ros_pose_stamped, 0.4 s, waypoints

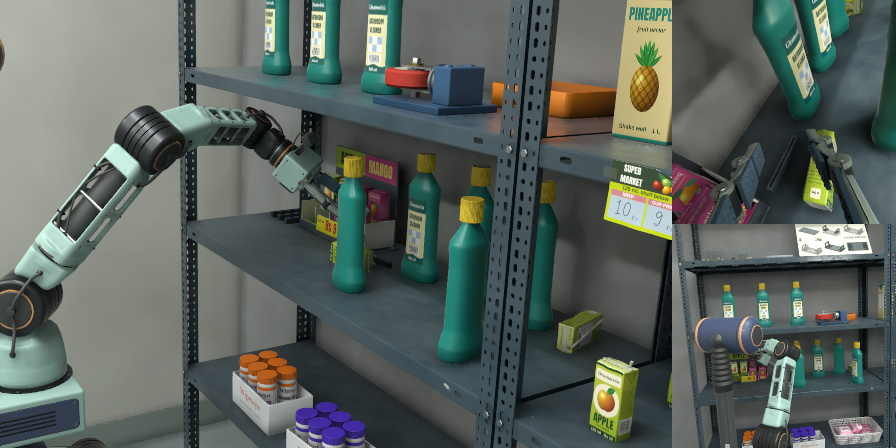R 682 -56 106, 57 -57 -59, -77 -62 -14, 53. Base. Camera -264 -1479 532, 52 82 -25, 85 -53 3
pose: {position: {x: 0.6819, y: -0.0558, z: 0.1059}, orientation: {x: 0.788, y: -0.414, z: 0.434, w: 0.136}}
gripper: {position: 0.0529}
base: {forward: 0.0000, left: 0.0000, turn_left: 0.000}

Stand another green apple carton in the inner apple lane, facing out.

pose: {position: {x: 0.6641, y: -0.0923, z: 0.0929}, orientation: {x: 0.705, y: -0.570, z: 0.364, w: 0.214}}
base: {forward: 0.0001, left: 0.0002, turn_left: 0.000}
